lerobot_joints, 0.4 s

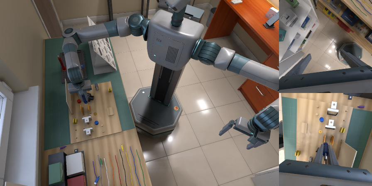R joints 68 58 -69 111 -101 95 6, 556 -353 906, 1 0 -100, 70 -72 1, 17. L joints 145 84 -129 114 101 -102 29, 433 533 1089, 0 0 -100, 0 -100 0, 128. Torso joints 709. Base. Camera 930 214 1928, -49 -23 -84, -48 87 5
{"right_j1.pos": 67.7, "right_j2.pos": 58.3, "right_j3.pos": -69.1, "right_j4.pos": 110.6, "right_j5.pos": -101.2, "right_j6.pos": 95.1, "right_j7.pos": 5.5, "right_grip.pos": 13, "left_j1.pos": 145.1, "left_j2.pos": 83.9, "left_j3.pos": -129.0, "left_j4.pos": 113.5, "left_j5.pos": 101.2, "left_j6.pos": -102.4, "left_j7.pos": 29.0, "left_grip.pos": 100, "t1.pos": 708.8, "forward.pos": 0.0, "left.pos": 0.0, "turn_left.pos": 0.0}

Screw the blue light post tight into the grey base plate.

{"right_j1.pos": 63.4, "right_j2.pos": 75.3, "right_j3.pos": -68.7, "right_j4.pos": 127.3, "right_j5.pos": -98.1, "right_j6.pos": 90.3, "right_j7.pos": -28.2, "right_grip.pos": 0, "left_j1.pos": 145.1, "left_j2.pos": 83.9, "left_j3.pos": -129.1, "left_j4.pos": 113.5, "left_j5.pos": 101.2, "left_j6.pos": -102.4, "left_j7.pos": 29.0, "left_grip.pos": 100, "t1.pos": 708.9, "forward.pos": 0.1, "left.pos": 0.1, "turn_left.pos": 0.0}
